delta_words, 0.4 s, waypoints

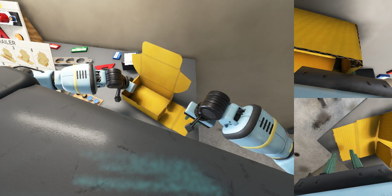R 213 533 232, 1 98 19, -82 -10 56, 41. L -79 561 450, 30 85 44, -82 -1 57, 9. Base. Head 21 56. Camera 586, 0 83 56, 100 0 0

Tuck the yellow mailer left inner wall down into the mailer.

R down 2 near 1 tipaway 0 L right 0 tipaway 0 close 2 B500500500
